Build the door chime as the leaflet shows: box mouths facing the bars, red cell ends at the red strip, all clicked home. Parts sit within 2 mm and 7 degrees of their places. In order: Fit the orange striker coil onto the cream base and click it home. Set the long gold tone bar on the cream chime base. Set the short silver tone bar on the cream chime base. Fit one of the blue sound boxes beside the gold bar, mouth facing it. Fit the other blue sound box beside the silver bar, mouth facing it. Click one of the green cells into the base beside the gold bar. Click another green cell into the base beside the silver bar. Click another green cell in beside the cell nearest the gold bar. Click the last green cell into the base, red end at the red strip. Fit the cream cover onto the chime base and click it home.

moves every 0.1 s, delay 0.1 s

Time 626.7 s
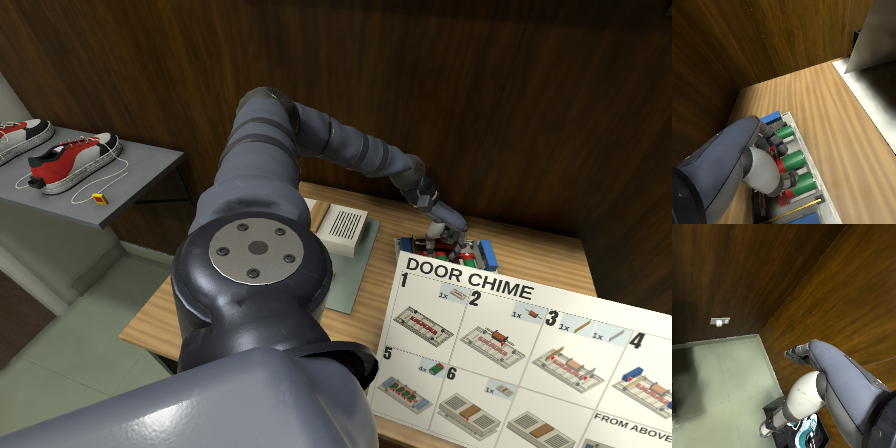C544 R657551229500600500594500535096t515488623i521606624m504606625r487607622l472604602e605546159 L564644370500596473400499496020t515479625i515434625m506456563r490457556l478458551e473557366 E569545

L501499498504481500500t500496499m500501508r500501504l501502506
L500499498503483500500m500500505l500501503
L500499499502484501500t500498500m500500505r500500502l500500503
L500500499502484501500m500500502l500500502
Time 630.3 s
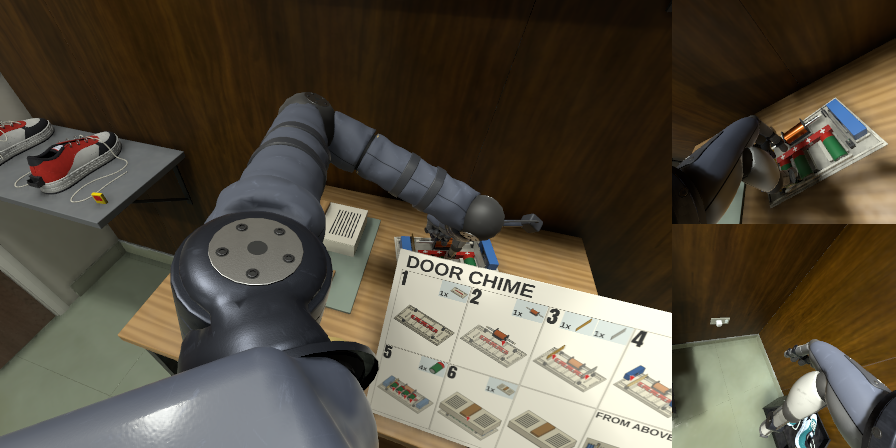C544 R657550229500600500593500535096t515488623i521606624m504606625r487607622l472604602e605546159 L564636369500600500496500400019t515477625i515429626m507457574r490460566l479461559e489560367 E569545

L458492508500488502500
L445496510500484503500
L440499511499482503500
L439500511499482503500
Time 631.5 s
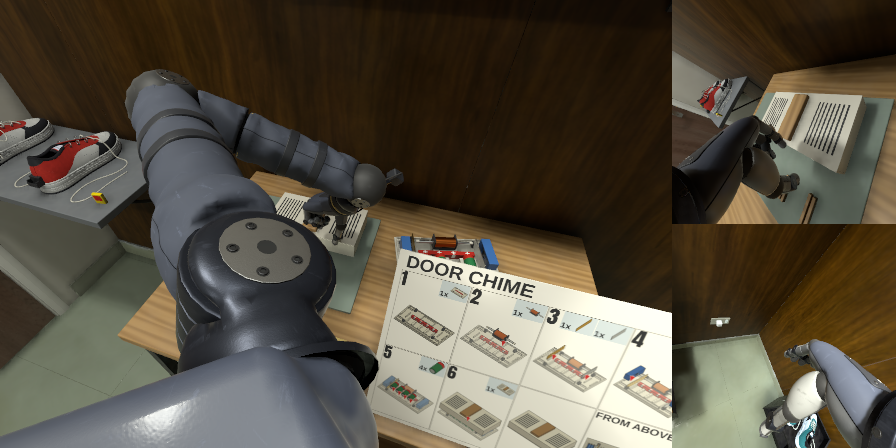C544 R657550229500600500593500535096t515488623i521606624m504606625r487607622l472604602e605546159 L490632378491599492565500424027t515483625i515424626m507457574r490460566l479461559e438547352 E569545

L438500498498482502500
L437500496498481502500
L437499494497481502500e471489469
L437500493497482502500e474491469
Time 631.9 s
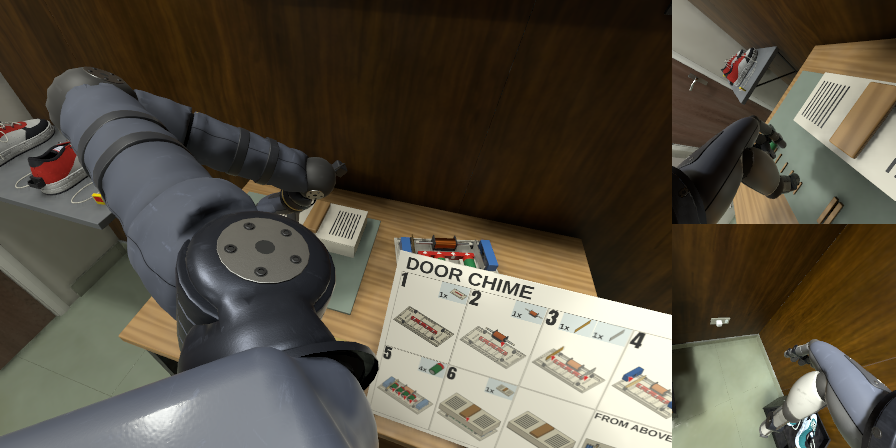C544 R657551229500600500593500535096t515488623i521606624m504606625r487607622l472604602e605546159 L466633377491599487581500442027t515483625i515424626m507457574r490460566l479461559e428543343 E569545

L440501492497483502500e479491472
L451508493498486502500e487496482
L465514495499490501500e494500491
R501500499 L483515499499495501500
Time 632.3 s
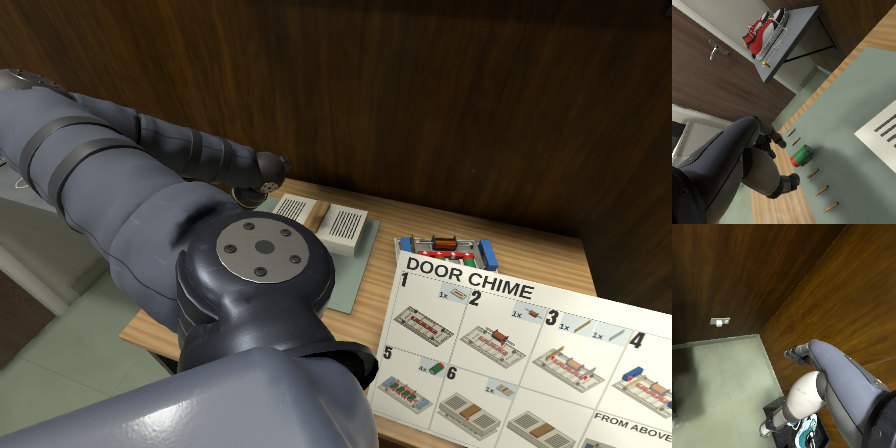C544 R657551229500600500593500535096t515488623i521606624m504606625r487607622l472604602e605547159 L440636374493598481594500466027t515483625i515424626m507457574r490460566l479461559e419541331 E569545

R500500500 L494511500
L500506500500499500500
R500500500 L501503500
hold
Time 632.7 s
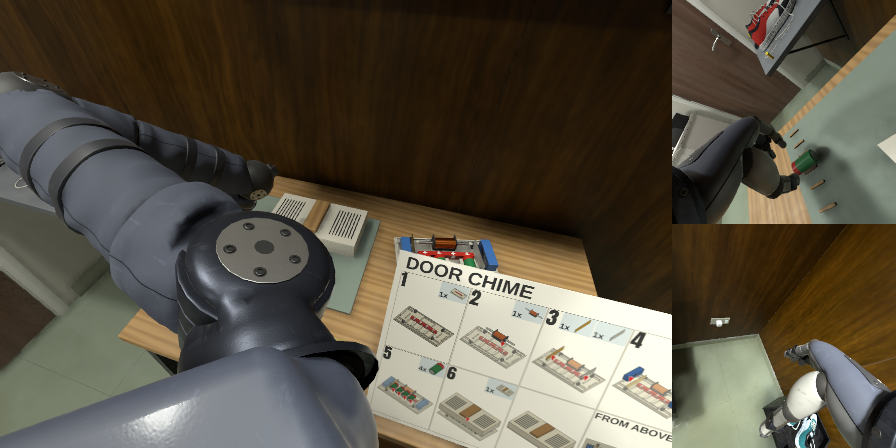C544 R657551229500600500593500535096t515488623i521606624m504606625r487607622l472604602e605546159 L437640373493598480595500469027t515483625i515424626m507457574r490460566l479461559e419541332 E569545

L500500500
hold
hold
L500509500500501500500t500493500i500506500
L500518500
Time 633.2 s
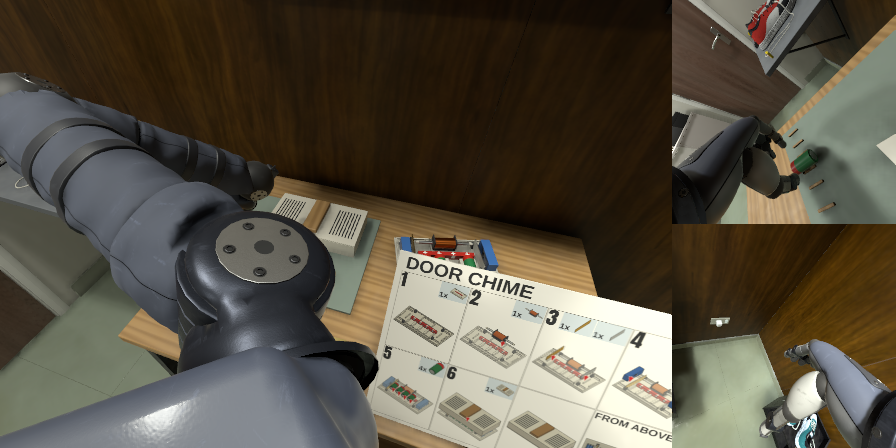C544 R657551229500600500593500535096t515488623i521606624m504606625r487607622l472604602e605546159 L437640373493598480595500469027t515482625i515424626m507457574r490460566l479461559e419541332 E569545

R500500500 L501519501500501500500t500494500i500507500
L501516501t500495500i500507500
L500512500t500495500i500507500
L499508499t500495500i500507500
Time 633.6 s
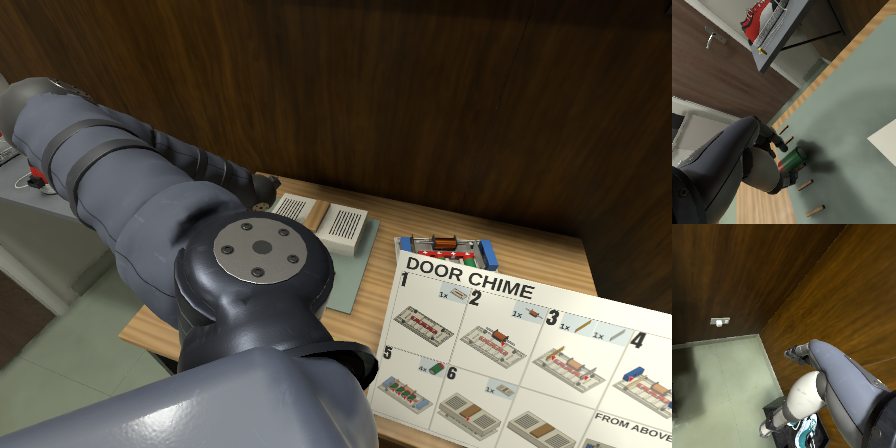C544 R657551229500600500593500535096t515488623i521606624m504606625r487607622l472604602e605546159 L437648373493598480595500468014t515474625i515433626m507457574r490460566l479461559e422544336 E569545

L500504499t500495500i501507500
Lt500496499i500505499
L500501500t501488496i502513495m500500498r500500498l500500499
Lt502480493i503520492m500500497r500500497l500500497
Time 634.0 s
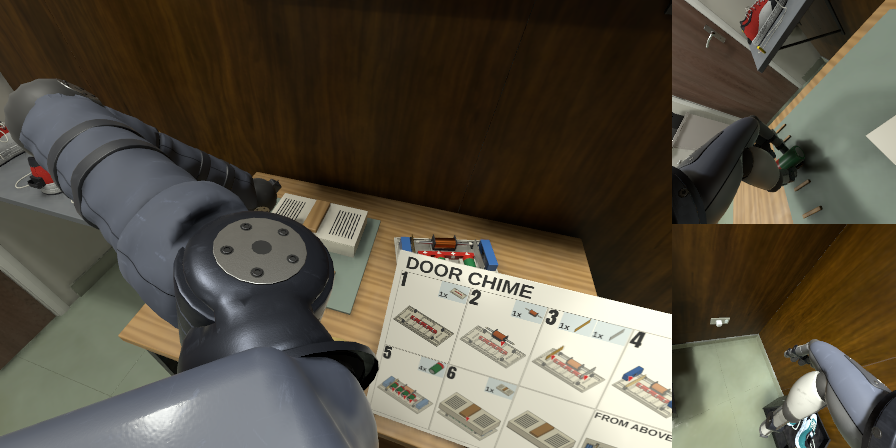C544 R657551229500600500593500535096t515488623i521606624m504606625r487607622l472604602e605546159 L437649373493598480595500468011t515472625i515436626m507457574r490460566l479461559e422544338 E569545

Lt502478492i504522491m500500497r500500497l501500497
L501500500t502479493m500500497r500500497
Lm500500497r500500497l501499498
Lm500500497r500500497l500500498
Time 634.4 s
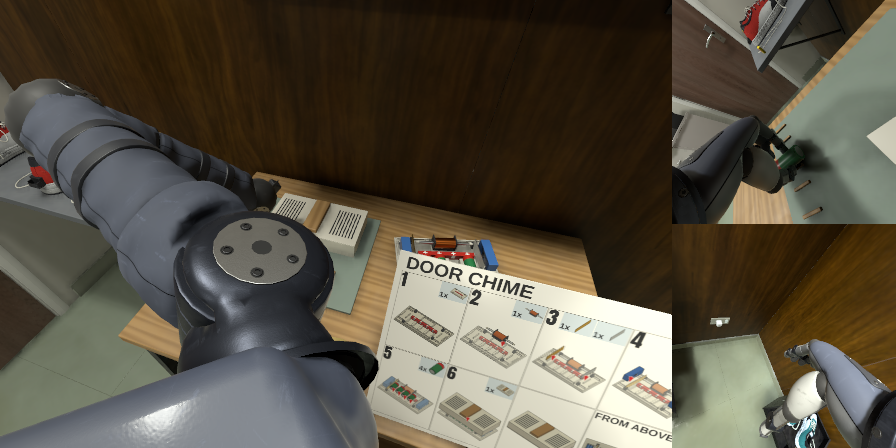C544 R657551229500600500593500535096t515488623i521606624m504606625r487607622l472604602e605546159 L437649373493598480595500468009t515471624i515437626m507456570r490460562l479461556e423544338 E569545

Lm500500497r500500497l500500498
Lm500500497r500499497l500500498
L501497500
L501494500m500500497r500499498l500499498
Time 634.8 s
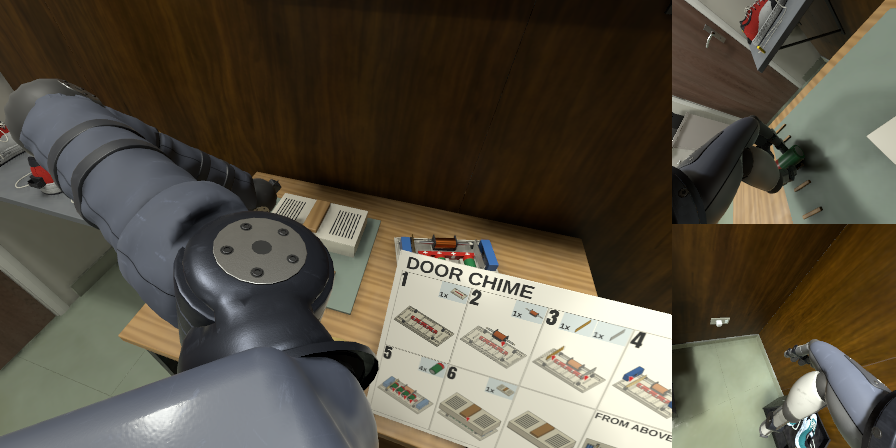C544 R657551229500600500594500535096t515488623i521606624m504606625r487607622l472604602e605546159 L437649373493598480595500468009t515471624i515437626m507456566r490460559l479460553e423544338 E569545

L500487500
R500500499 L500480500500501500500e492494489
R500500500 L503468501500503500500m500499499r500499499l500499499e489490484
L511461503500507500500e492487486
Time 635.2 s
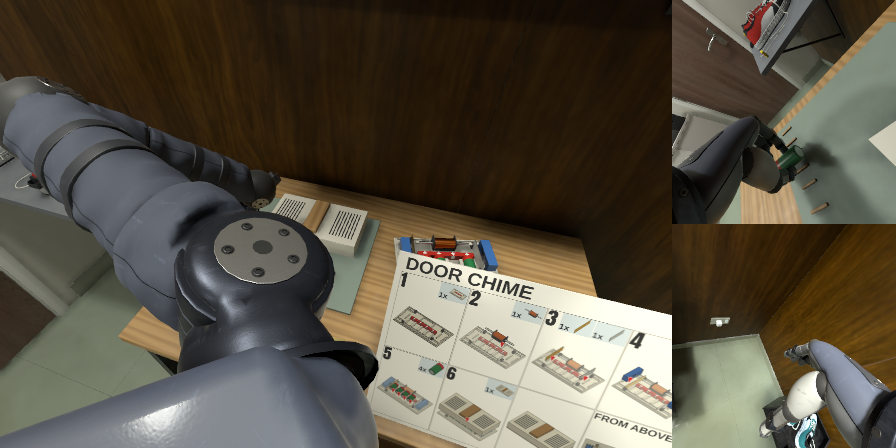C544 R657551229500600500593500535096t515488623i521606624m504606625r487607622l472604602e605547158 L438643374493598480594500467009t515471624i516437625m507456564r490459557l478459552e420543335 E569545

L529469509500517500500e503490500
L547483516500527500500r499499499e511497514
L556493520500532500500e515503521
R500500501 L557498520500533500500e519505524
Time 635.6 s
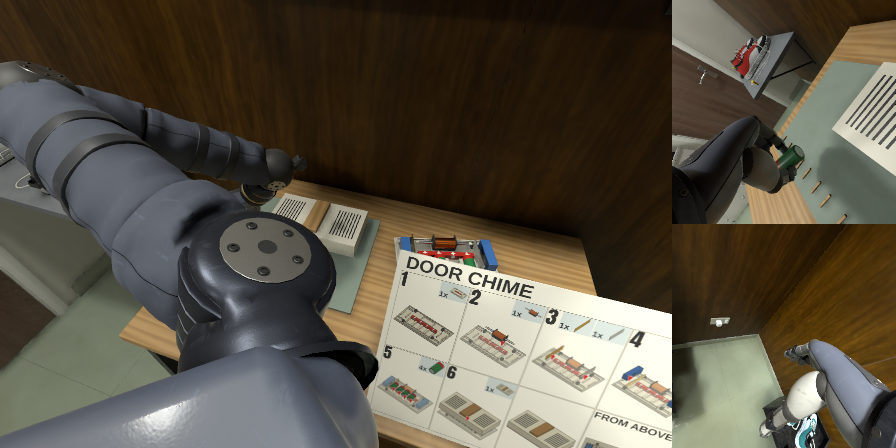C544 R657551229500600500593500535096t515488623i521606624m504606625r487607622l472604602e605546159 L452631379488598483580500440010t515471624i516437625m507455563r490458556l478458551e421539334 E569545

L556501518500533500500e520505524
L556500516500533500500e518507521
L556500511501533500500
L555500506501533499500
